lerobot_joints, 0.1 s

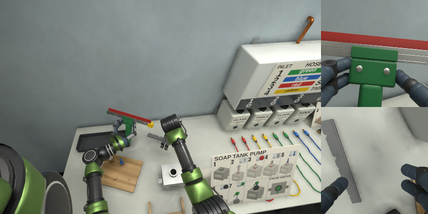R joints -35 22 86 -20 -79 -132, 553 90 929, -8 14 -99, -98 19 11, 71, tips 0 -45 146, 12 43 147, -12 44 147. L joints 35 -11 101 94 -79 -4, 549 307 1025, 99 -8 8, -8 -100 0, 53, tips 0 33 144, 12 -37 146, -12 -37 147. Torso joints 683. Base. Camera 111 21 1689, 66 16 -73, 24 -97 0
{"right_j1.pos": -34.9, "right_j2.pos": 21.7, "right_j3.pos": 85.9, "right_j4.pos": -20.2, "right_j5.pos": -79.4, "right_j6.pos": -132.5, "right_grip.pos": 56, "right_thumb_x.pos": 0.0, "right_thumb_y.pos": -44.5, "right_thumb_z.pos": 145.6, "right_index_x.pos": 11.5, "right_index_y.pos": 43.4, "right_index_z.pos": 146.8, "right_middle_x.pos": -11.5, "right_middle_y.pos": 43.5, "right_middle_z.pos": 146.7, "left_j1.pos": 34.6, "left_j2.pos": -11.4, "left_j3.pos": 100.7, "left_j4.pos": 93.8, "left_j5.pos": -79.3, "left_j6.pos": -4.4, "left_grip.pos": 42, "left_thumb_x.pos": 0.0, "left_thumb_y.pos": 32.9, "left_thumb_z.pos": 144.1, "left_index_x.pos": 11.5, "left_index_y.pos": -37.5, "left_index_z.pos": 146.3, "left_middle_x.pos": -11.5, "left_middle_y.pos": -37.4, "left_middle_z.pos": 146.5, "t1.pos": 683.2, "forward.pos": 0.0, "left.pos": 0.0, "turn_left.pos": 0.0}

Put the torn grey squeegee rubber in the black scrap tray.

{"right_j1.pos": -33.0, "right_j2.pos": 24.1, "right_j3.pos": 74.2, "right_j4.pos": -24.5, "right_j5.pos": -69.0, "right_j6.pos": -133.4, "right_grip.pos": 57, "right_thumb_x.pos": 0.0, "right_thumb_y.pos": -45.1, "right_thumb_z.pos": 145.7, "right_index_x.pos": 11.5, "right_index_y.pos": 43.9, "right_index_z.pos": 146.9, "right_middle_x.pos": -11.5, "right_middle_y.pos": 44.1, "right_middle_z.pos": 147.0, "left_j1.pos": 34.6, "left_j2.pos": -11.4, "left_j3.pos": 100.7, "left_j4.pos": 93.8, "left_j5.pos": -79.3, "left_j6.pos": -4.4, "left_grip.pos": 30, "left_thumb_x.pos": 0.0, "left_thumb_y.pos": -0.2, "left_thumb_z.pos": 131.8, "left_index_x.pos": 11.5, "left_index_y.pos": -9.2, "left_index_z.pos": 139.1, "left_middle_x.pos": -11.5, "left_middle_y.pos": -9.2, "left_middle_z.pos": 139.2, "t1.pos": 683.3, "forward.pos": 0.0, "left.pos": 0.0, "turn_left.pos": 0.0}
